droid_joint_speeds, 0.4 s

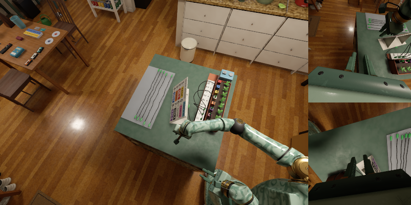R joints 71 40 -52 68 100 -117 -17, 591 -360 1107, 17 -3 -98, 95 -26 18, 23. L joints 96 -2 -86 102 80 -101 111, 443 -146 1217, 64 -31 -70, -43 -90 0, 23. Torso joints 451. Base. Camera 634 -133 2093, 15 -40 -90, -98 -18 -9

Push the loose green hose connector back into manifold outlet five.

[-0.28, 0.25, -0.29, 0.35, -0.54, -0.07, -0.26, 0.80, 0.00, 0.00, 0.00, 0.00, 0.00, 0.00, 0.00, 0.80, 0.000, 0.000, 0.000, 0.000]
